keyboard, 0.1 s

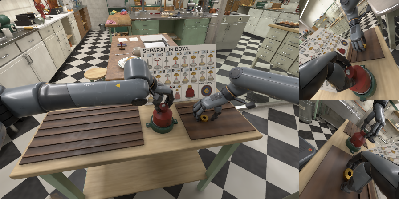R 264 469 427, -1 100 1, -100 -1 6, 52, tips 17 12 124, 27 80 125, 6 81 125, -16 81 121. L 54 384 410, 2 100 1, -75 2 -66, 33, tips 17 -26 123, 26 -76 125, 6 -75 124, -13 -42 56. Base. Head 3 40. Camera 494, 0 64 77, 100 0 0

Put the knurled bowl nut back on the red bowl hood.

R> x6 L> d1 f1 x15
